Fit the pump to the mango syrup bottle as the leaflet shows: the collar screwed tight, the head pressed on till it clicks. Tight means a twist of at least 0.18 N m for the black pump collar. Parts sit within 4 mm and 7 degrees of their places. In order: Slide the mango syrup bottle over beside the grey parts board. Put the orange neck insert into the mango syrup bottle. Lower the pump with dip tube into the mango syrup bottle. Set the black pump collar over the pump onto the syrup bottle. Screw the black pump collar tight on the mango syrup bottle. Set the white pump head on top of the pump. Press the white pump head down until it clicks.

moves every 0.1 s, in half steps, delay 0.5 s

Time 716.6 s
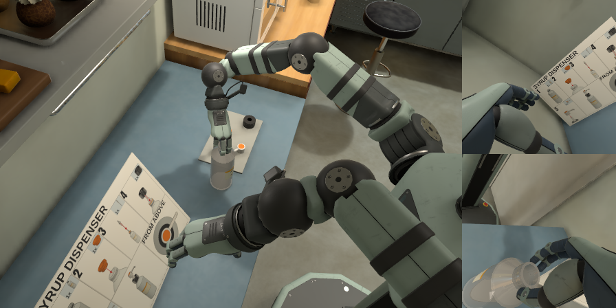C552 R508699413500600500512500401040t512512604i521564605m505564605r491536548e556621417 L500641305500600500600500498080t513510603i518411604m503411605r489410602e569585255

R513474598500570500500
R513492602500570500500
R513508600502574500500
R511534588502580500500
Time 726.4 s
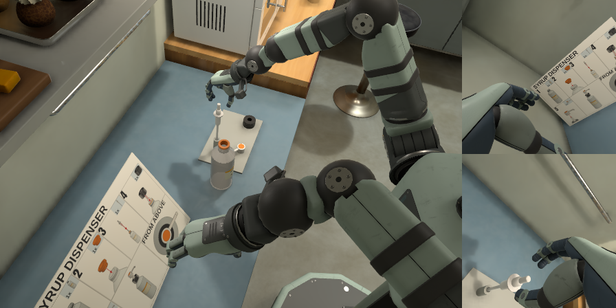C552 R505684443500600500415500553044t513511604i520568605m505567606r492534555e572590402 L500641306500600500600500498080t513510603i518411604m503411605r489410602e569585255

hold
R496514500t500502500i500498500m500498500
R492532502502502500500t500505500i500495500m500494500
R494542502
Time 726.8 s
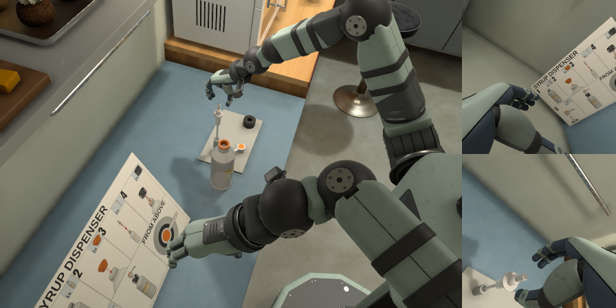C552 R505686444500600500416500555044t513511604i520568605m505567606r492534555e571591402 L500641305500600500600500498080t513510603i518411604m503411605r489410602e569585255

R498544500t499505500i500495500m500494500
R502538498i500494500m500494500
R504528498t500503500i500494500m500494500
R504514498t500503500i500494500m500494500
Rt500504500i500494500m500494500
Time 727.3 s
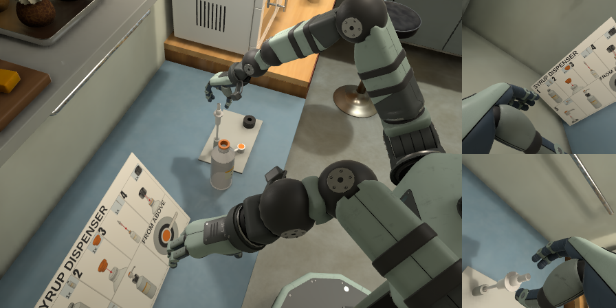C552 R504691444500600500417500555038t513514604i520565605m505564606r492534555e567594403 L500641305500600500600500498080t513510603i518411604m503411605r489410602e569585255

Ri499494500m500494500
Rt500504501i499494500m500494500
Rt500504500i500494499
Rt500499500i500494500m500499499
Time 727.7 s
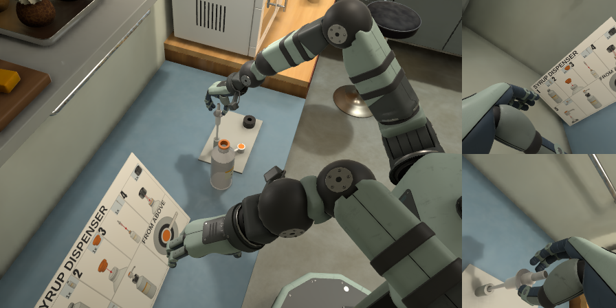C552 R504699444500600500417500555027t513518604i520558605m505556606r492534555e564598405 L500641306500600500600500498080t513510603i518411604m503411605r489410602e569585255

Ri500495500
Ri500495500
Rt500507499i500499499m500496499
Rt501513497i499497498m499494498r500500498
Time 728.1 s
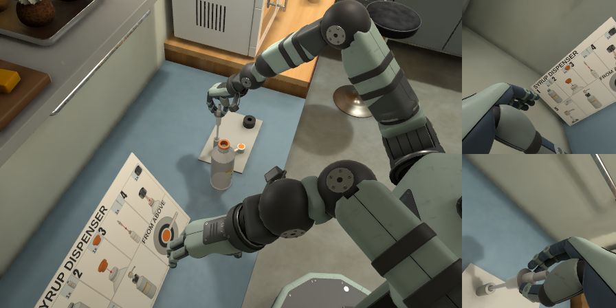C552 R504699444500600500417500555017t513521605i520550606m506551606r492534555e564598405 L500641305500600500600500498080t513510603i518411604m503411605r489410602e569585255

Rt502518495i498495497m499492497
R502494498t502514496i498492496r500500497
R502472498500496502500t501510498i498492497m500496498
R502446498500494502500r500500498
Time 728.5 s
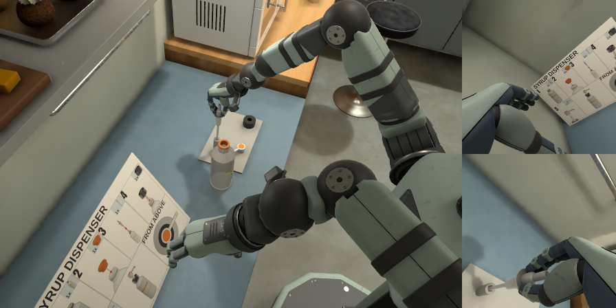C552 R504699444500600500417500555015t512519605i520545606m506550605r492534555e564598405 L500641305500600500600500498080t513510603i518411604m503411605r489410602e569585255

R502416498500490500500r500500498
R502394494500486500500r500500498
R504382488500484500500
R506384476500484500500r500501498
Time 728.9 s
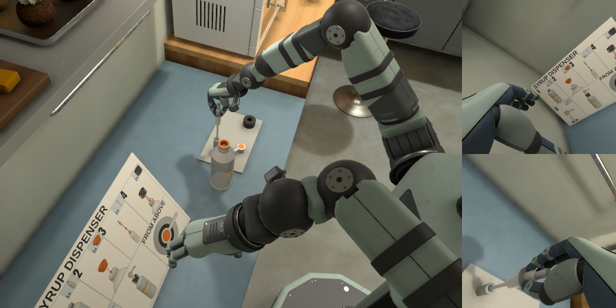C552 R504698444500600500417500555009t512525604i520546605m505546604r492534553e565597405 L500641306500600500600500498080t513510603i518411604m503411605r489410602e569585255

R508390458500484500500
R509400440500486500500
R511410422500486498500r500501498
R513422412500484500500
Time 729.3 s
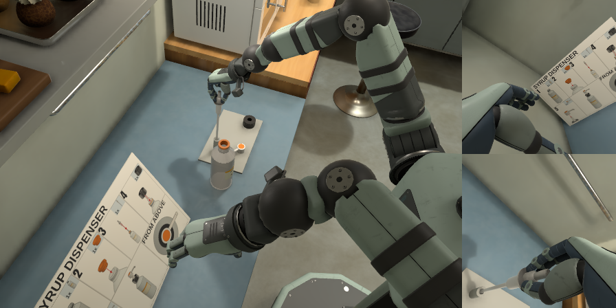C552 R504680444499600500412499548009t512524604i519545605m505546604r492534550e575587401 L500641305500600500600500498080t513510603i518411604m503411605r489410602e569585255

R515440406500486500500e535476430
R515460412500488500500e513486414
R513486432500490500500e499494432
R506506458500492500500t501511497e494500468
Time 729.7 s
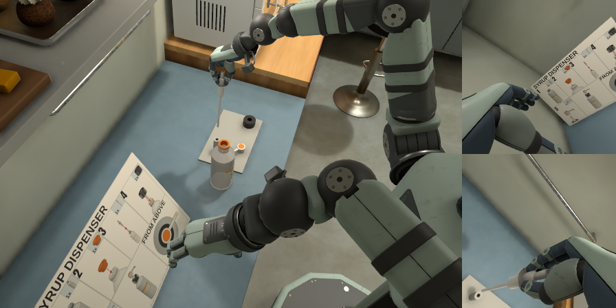C552 R505658435499600500408499538009t512524604i519545605m505546604r492535549e586579391 L500641306500600500600500498080t513510603i518411604m503411605r489410602e569585255

R504510482
hold
hold
hold
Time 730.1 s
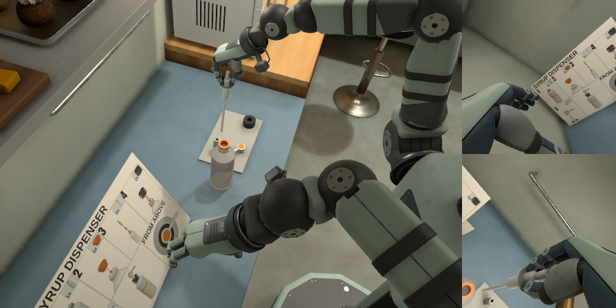C552 R508647416499600501404499529009t512524604i519545605m505546604r492536547e591575376 L500641305500600500600500498080t513510603i518411604m503411605r489410602e568585255

hold
hold
R500508500498500496500
R498522502496500494500e472508500
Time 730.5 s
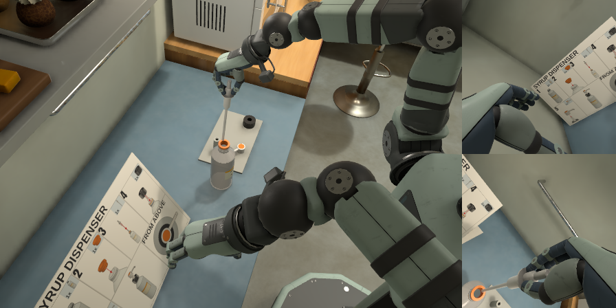C552 R508649413499600501404499526009t512524604i519545605m505546604r492536547e591575375 L500641305500600500600500498080t513510603i518411604m503411605r489410602e568585255

R498552500e454514496
R498580500498500498500e448518501
R502598500
R502604500
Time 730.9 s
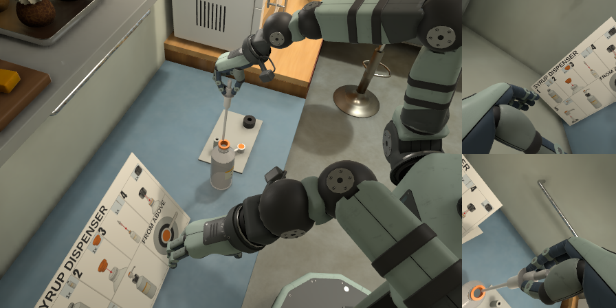C552 R508649413500600500404499526009t512524604i519545605m505546604r492536547e591575375 L500641305500600500600500498080t513510603i518411604m503411605r489410602e569585255

R504596500
R504584498
R504570498
R502560498
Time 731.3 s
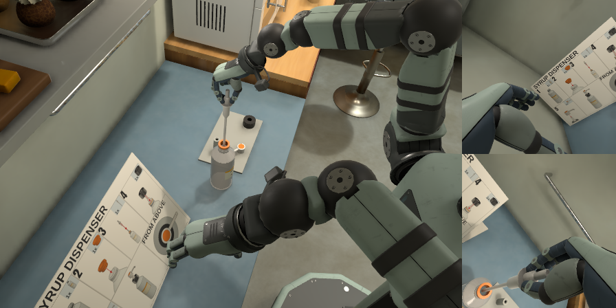C552 R508662413503600498404503526009t512524604i519545605m505546604r492536547e581579376 L500641305500600500600500498080t513510603i518411604m503411605r489410602e568585255

R502556500
R502552500
R502544498
R502534498
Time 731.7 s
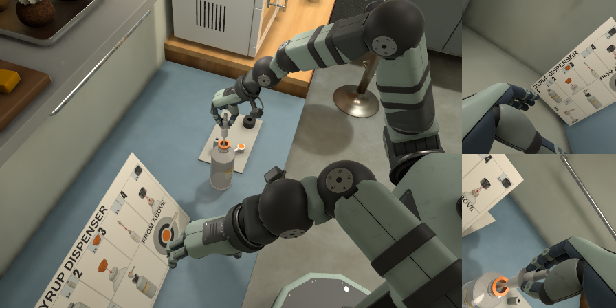C552 R508681413503600498404503526009t512524604i519545605m505546604r492536547e571584380 L500641305500600500600500498080t513510603i518411604m503411605r489410602e569585255

R502518498
hold
hold
Rt501508498i499495498m500497499
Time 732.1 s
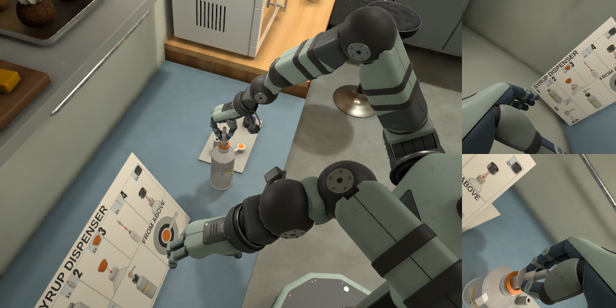C552 R508693413503600498404503526009t512524604i519545605m505546604r492536547e564590384 L500641305500600500600500498080t513510603i518411604m503411605r489410602e569585255

R502498498500498500500t500503500i500498500m500499500
Rt500499500i500501500m500501500
R502500500500500500500
R502500500i500501500m500501500
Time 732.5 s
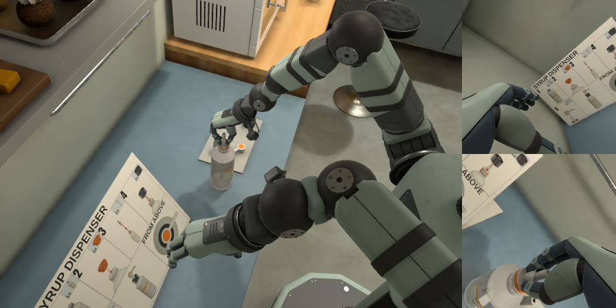C552 R508697413503600498404503526009t512524604i519545605m505546604r492536547e563591384 L500641305500600500600500498080t513510603i518411604m503411605r489410602e569585255

R502494500500498500500t500499500i500502500m500501500
R502472500500494500500t500498500i500504500m500503500
R504454510500492498500t501494500i500509500m500509500r500499502
R512458542500488494500t501492499i500514500m500513500r500499504
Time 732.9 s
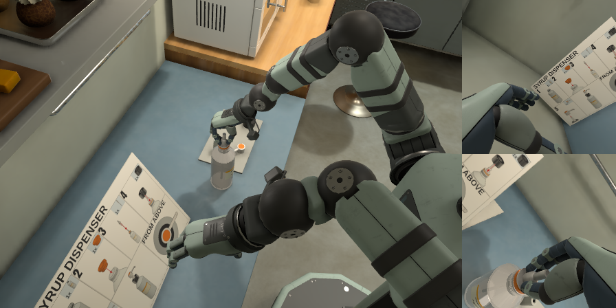C552 R508697413503600498403503525012t512522605i520546605m505547605r492536547e563591385 L500641305500600500600500498080t513510603i518411604m503411605r489410602e569585255

R519482576498482492500t501491500i500515501m500514501r500499504
R521516596498482492500t500490500i500513500m500513501r500499505
R521544600500484492500t500489500i500512500m500512500r500499504
R521562596500486494500t500489500i500511500m500511500r500500503
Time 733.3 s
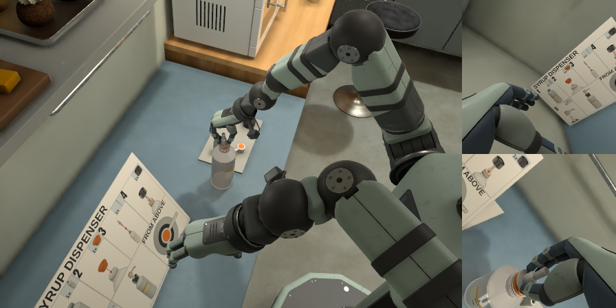C552 R508693413503600498403504523016t511520605i520549605m505549604r492536547e566589385 L500641305500600500600500498080t513510603i518411604m503411605r489410602e569585255

R521568590500486494500t500489500i500511500m500511500r500500502
R519574580500486494500i500508500m500508500
R519580576502486494500m500505500
R517586570502486494500t501500500
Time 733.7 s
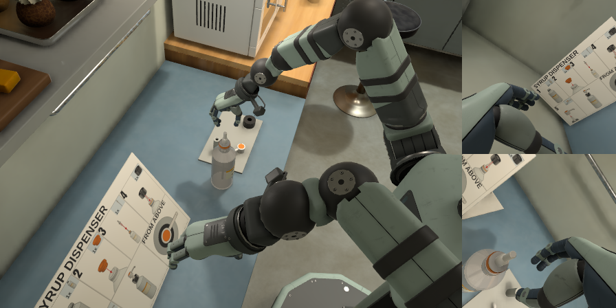C552 R511692429509600498401509512044t512509605i520566606m505566605r492534553e566593400 L500641305500600500600500498080t513510603i518411604m503411605r489410602e569585255

R515590568502486494500t500502500
R513588562500486494500t500502500
R513580552500488496500
R510558534502492498500
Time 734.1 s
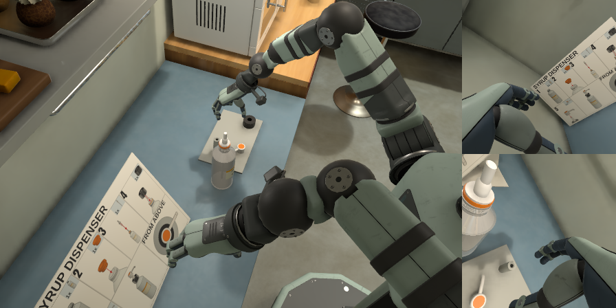C552 R515708448514599499401514501069t512497605i520579606m505579605r492534555e563609417 L500641305500600500600500498080t513510603i518411604m503411605r489410602e569585255

R506538514502494498500
R502518500
hold
hold
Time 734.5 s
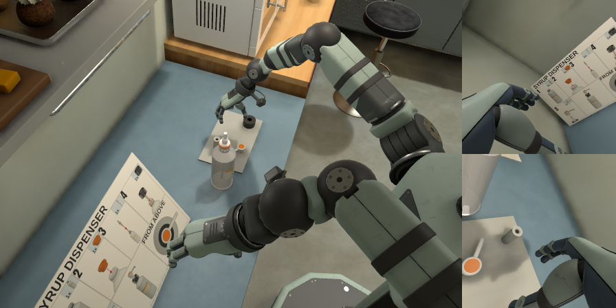C552 R518727463519598501402519491069t513499605i520580606m505580605r492534555e563629429 L500641306500600500600500498080t513510603i518411604m503411605r489410602e569585254

hold
B500500499
B500500489
B500500474
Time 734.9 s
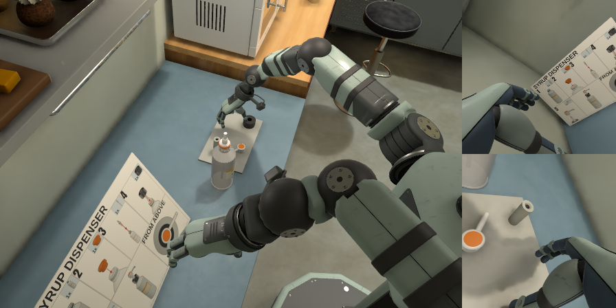C552 R519734466521598503403521487068t513499605i520580606m505580605r492534555e563636430 L500641305500600500600500498080t513510603i518411604m503411605r489410602e569585254

B500500462
B500500465
B500500480
hold
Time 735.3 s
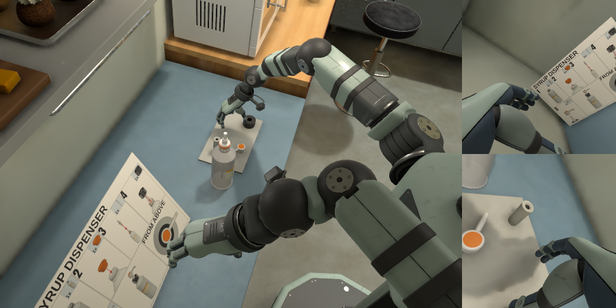C552 R519734466521598503403521488068t513499605i520580606m505580605r492534555e564636431 L500641306500600500600500498080t513510603i518411604m503411605r489410602e568585255

hold
hold
hold
hold
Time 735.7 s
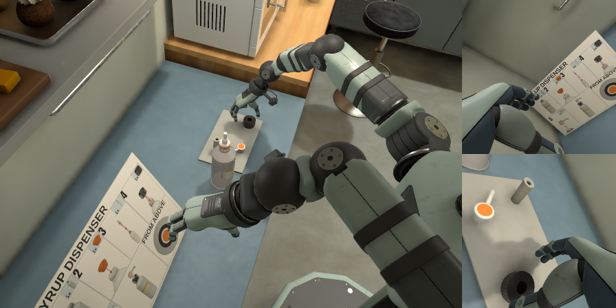C552 R534735476521598501402521497068t513499605i520580606m505580605r492534555e575636436 L499641318500600499599500488080t513510603i518411604m503411605r489410602e562585261

hold
hold
hold
hold
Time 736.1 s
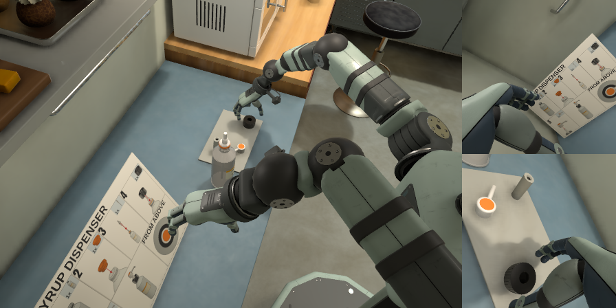C552 R533734476521598501402521497068t513499605i520580606m505580605r492534555e574635436 L499641317500600500599500488080t513510603i518411604m503411605r489410602e562585260

hold
R502508498t500502500i500499500m500497500
R502520498t500505500i500496500m500495500
R502526498m500495500
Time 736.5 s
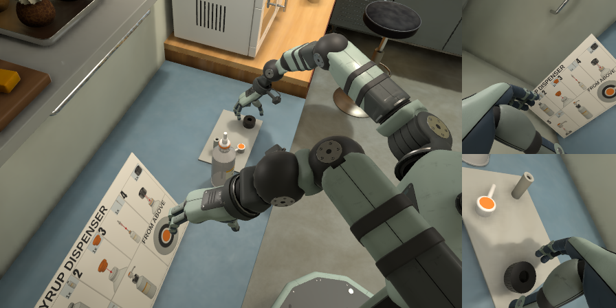C552 R534735476521598501402521497068t513499605i520580606m505580605r492534555e574636436 L499641318500600500599500488080t513510603i518411604m503411605r489410602e562585260

R502524500t500504500i500497500m500495500
R502522498t500504500i500497500m500495500
R502520498t500504500i500496500m500495500
R502512498500498500500t500504500m500495500
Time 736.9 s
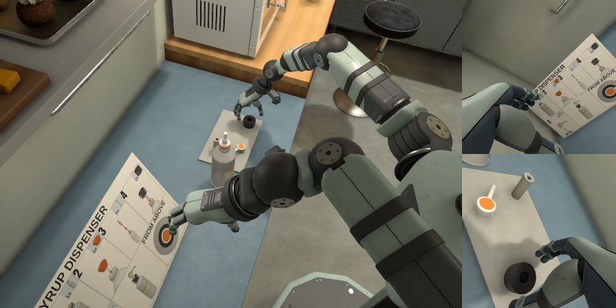C552 R534736476521598501402521497066t513500605i520579606m505578605r492534555e574637436 L499641318500600500599500488080t513510603i518411604m503411605r489410602e562585261

R502502498t500504500i500496500m500495500
Rt500504500i500496500m500495500
Rt500504500i500496500m500495500
Rt500504500i500496500m500495500
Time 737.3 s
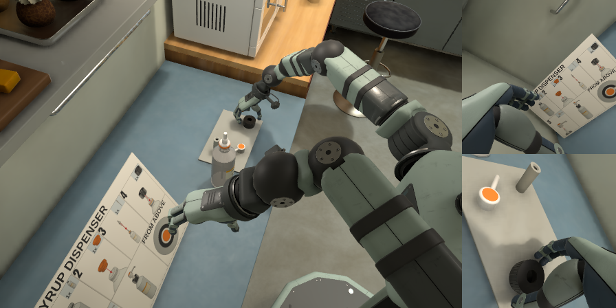C552 R534741476521598501402521497055t513505605i520574606m505572605r492534555e574642437 L499641318500600500599500488080t513510603i518411604m503411605r489410602e562585261

Rt500499500i500495500m501500500
Ri500495500m500501500
Ri500495500
Rt500504499i500498499m500497499
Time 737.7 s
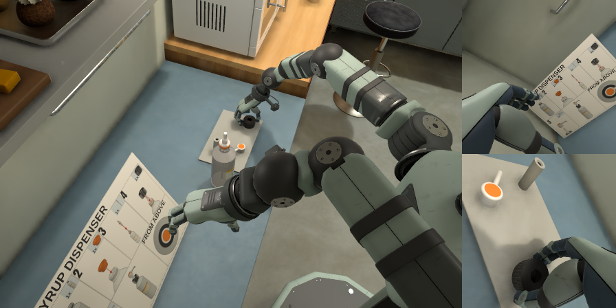C552 R534743476521598501402521496045t513510605i520569606m505566605r492534555e575643437 L499641318500600500599500488080t513510603i518411604m503411605r489410602e562585260

Rt501513499i500496499m500494498r500500499
Rt501520497i499493498m500491497r500500497
Rt501521497i499490499m500491498 L502502500502500500500
Rt501520496i499489498m500489497r500500498 L504516516508502498500
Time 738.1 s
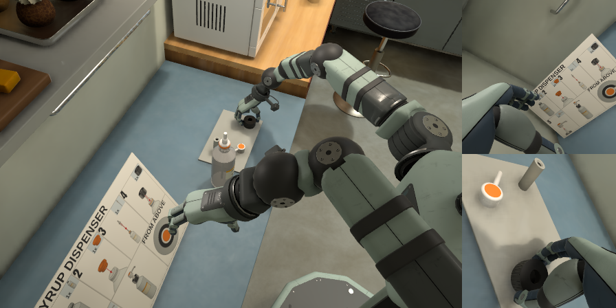C552 R534743476521598501402521496044t513509605i520565606m505566606r492534555e575643437 L499641318500600500599500488080t513510603i518411604m503411605r489410602e562585260

R500494496500498500500i499488498r500500498 L506534534518502498500
R498476492500484500500r500500498 L507554554526504496500
R496454484500464500500r500500498 L507568568534504494500
R490436464500444500500 L507574574538506494500
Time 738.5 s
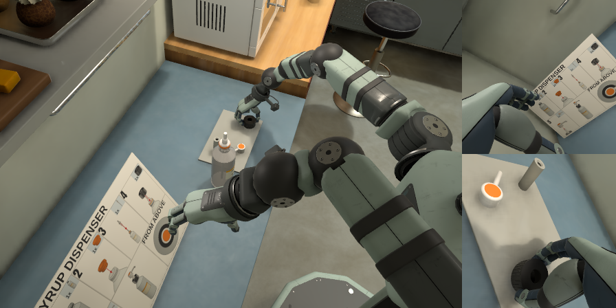C552 R534743476521598501402521496040t513512604i520564605m505564605r492534553e574643437 L499641318500600500599500488080t513510603i518411604m503411605r489410602e562585260

R483424444500432500500i499489498r500500498 L509576578538506494500
R479414434500424500500 L509578578538506492500
R479414432500420500500 L509578578540504492500
R481414432498418500500r500501499 L509578580540504492500
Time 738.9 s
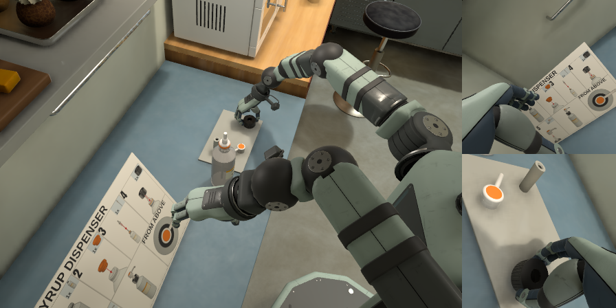C552 R533740475521598502403521489039t513512604i520564605m506563605r492534551e574641437 L500649328502599514599500486080t513510603i518411604m503411605r489410602e555591259

R481412432498418500500 L509580582540506492500e442590521
R479412432500418500500 L507580582538506492500e444602525
R479414430500420500500t502520497r500501499 L507578580538506492500
R479416430500420500500e494464478 L507578580538506492500
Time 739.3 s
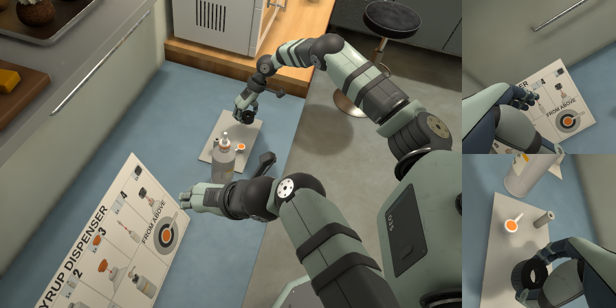C552 R529724465517598513420521443039t513512604i520564605m506563605r492534549e570631431 L501666345508591540598499482080t513510603i518411604m503411605r489410602e543602261

R481418430498418500500e500466482 L507580580540504492500
R481420426498416498500e496472480 L507580582540504490500
R479424422500416498500e488480474 L507580582538506490500
R475436416500416500500e482484466 L505574574534506492500
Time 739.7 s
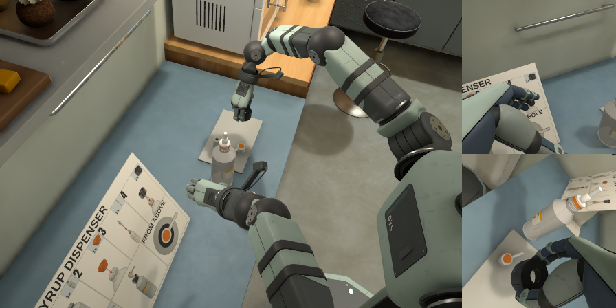C552 R524706451507598520466521408039t513512604i520564605m506563605r492535548e566623425 L503682364515576563598499478080t513510603i518411604m503411605r489410602e532622266

R471450410500414500500e474490460 L505568566532504492500
R473472410500420500500e466500456 L505552552524502494500
R475490418500432500500e464504450 L506536536518502496500
R485506442500450498500e470508458 L504516518
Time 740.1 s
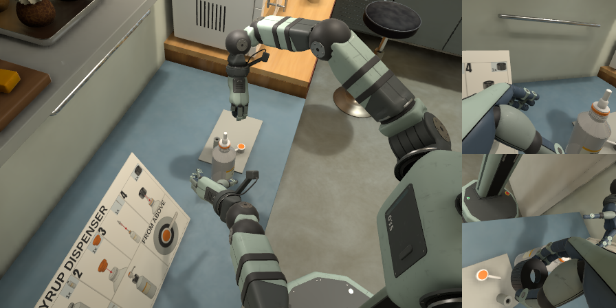C552 R519689437495598520524521405039t513512604i520563605m506563605r492536547e565615419 L504699382522555581597499474080t513510603i518411604m503411605r489410602e528647275

R494514466500466498500e480508472
R502512486498482500500e488508488
hold
R504498498
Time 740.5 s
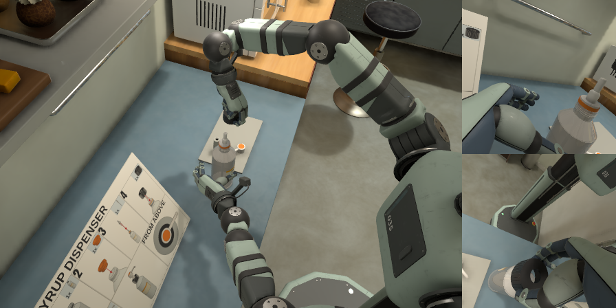C552 R512681419484598514573521436039t513512604i520563605m506563605r492536547e559613409 L505711396527537589596499471080t513510603i518411604m503411605r489410602e532665286

hold
hold
hold
L502498496
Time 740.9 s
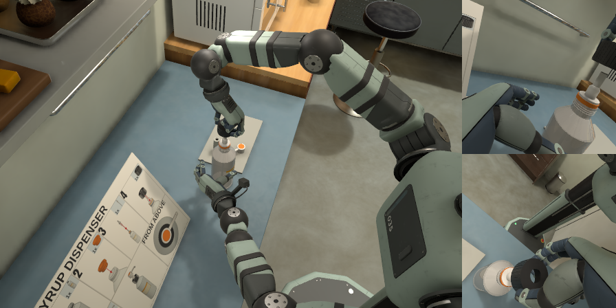C552 R510683412482598510586520453039t513512604i520563605m506563605r492536547e556613405 L505712398527534590596500471080t513510603i518411604m503411605r489410602e533666287

R506500496 L502496494
hold
hold
hold
R502502500500500498500 L506506514
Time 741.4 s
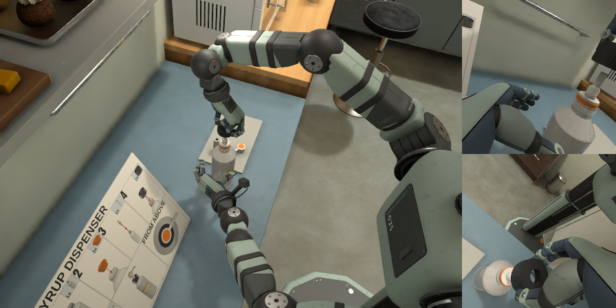C552 R510683412482598510586521453039t513512604i520563605m506563605r492536547e556613405 L505713397527534590596500471080t513510603i518411604m503411605r489410602e533666287

R502506502498500496500 L512512530
R502516502498500494500 L516516540
R502526502498500496500 L516516540
R502536498 L516516538
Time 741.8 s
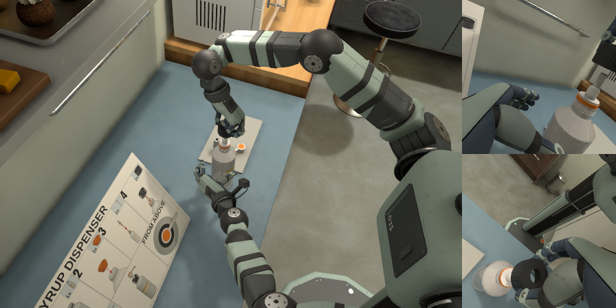C552 R510683412482598510586521453039t513512604i520563605m506563605r492536547e556613404 L505712397527534590596500471080t513510603i518411604m503411605r489410602e532666286

R504538496 L514512534
R504540496 L512510530
R504540496 L510506522
R504536496500500500500 L508502510
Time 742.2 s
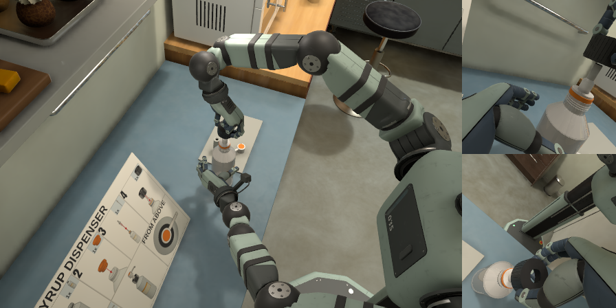C552 R510686413485599508586517452039t513512604i520563605m506563605r492536547e555617407 L507716405527534590596500471080t513510603i518411604m503411605r489410602e536669294

R504528498 L504500502
R504516498
hold
hold
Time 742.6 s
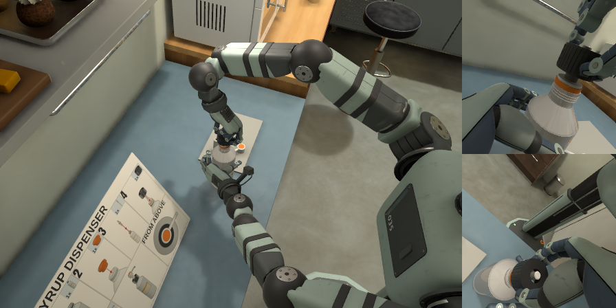C552 R510695413485599508586517452039t513512604i520563605m506563605r492536547e552622405 L509718412527534590596500471080t513510603i518411604m503411605r489410602e540672301

R504498496
hold
hold
Rt503524494i498487497m499489497 Lt500497501i500503501m500503500r500504500
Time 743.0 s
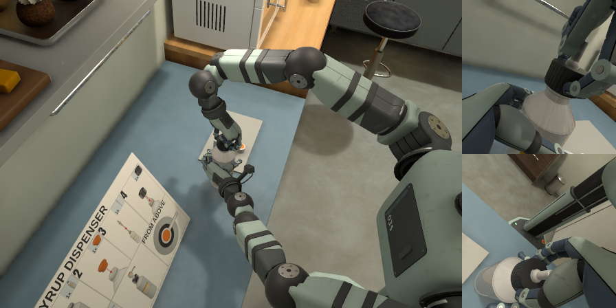C552 R510699413485599508586517452039t513512605i520563605m506563605r492536547e551624404 L510719412527534590596500471080t513510603i518411604m503411605r489410602e541673302

R504498496500502500500t503525494 Lt500496501i500505501m500505500r500505500
R504498496500504500500 Lt500495501m500505500r500505500
Lt500495500i500506500m500505500r500505500
R502498498502504500500 Lt500495500i500505500m500505500r500505500
Lt500495500i500505500m500505500r500505500
R504498498500504502500t501524494i499486497 Lt500495500i500499500m500505500r500505500
R504498498500508502500 Lt500497500i500499500m500501500r500505500
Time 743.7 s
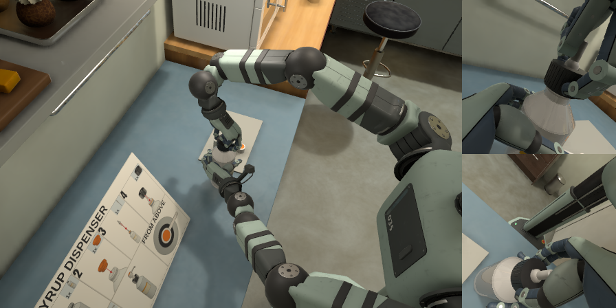C552 R510699413486599508586516451038t514512604i519564605m505563605r492536547e551624405 L510719412527534590596500471080t513507604i518415605m503414605r490414602e541673302

R502498496500526502500 Lt500491501i500506501m500502500r500501500
R502498496502550500500 Lt500481501i500512501m500505500r500503500
R500498494502580500500 Lt501473499i500516501m500508500r500504500
R500498494500604500500
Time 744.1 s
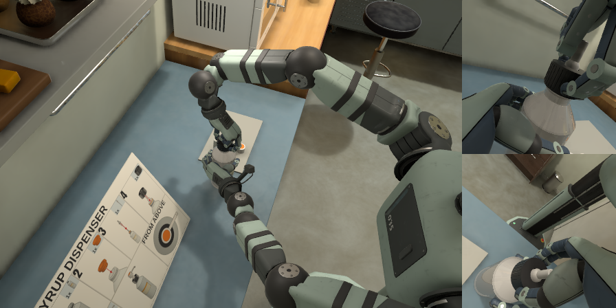C552 R510699413486599509585516450038t514513604i519564605m505563605r492536547e552624405 L509719412527534590596500471069t513501604i518420605m503419605r490420602e541673302

R500498494500614502500 Li499515500m500509499r500505501
R498498496502614502500t500524495e532446504
R498498496502614500500 Lm500508500
R498498496502614500500
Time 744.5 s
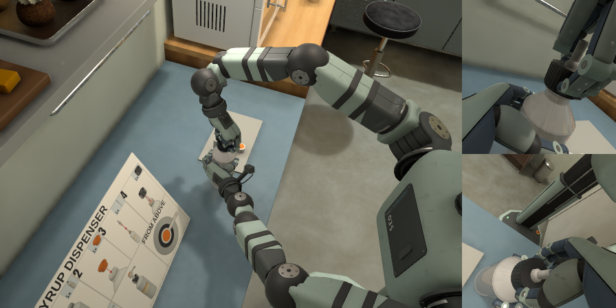C552 R510699413489599512569516429038t514513604i520564605m505563605r492536547e554621407 L510719412527534590596500471066t513499605i518421605m503420605r490421602e541673302

R498500498502614500500
R498500500502616500500
R498500502502616500500t503525494
R498500502502614500500
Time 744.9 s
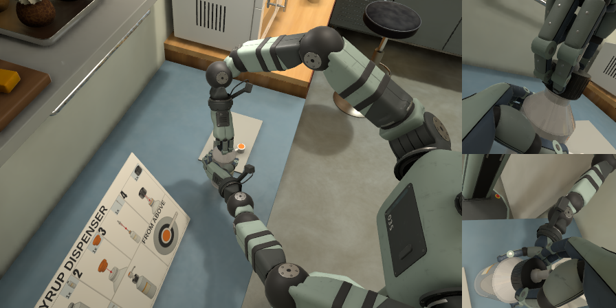C552 R509699413501599516495516401038t513512604i520563605m505563605r492536547e561609408 L510719412527534590596500471065t513499605i518421605m503421605r489421602e540673302

R500500502502616500500
R502500502502616500500
R502500502502616500500
R502500502500616500500t504525494
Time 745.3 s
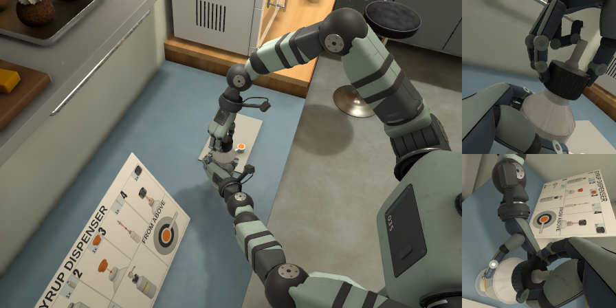C552 R509699413513599510423517438038t511512604i520563605m505563605r492536547e567599404 L510719412527534590596500471065t513499605i517421605m503421605r489421602e540673302

R504500502500618500500
R504500500500614498500
R504500500500618498500
R506500500500618500500
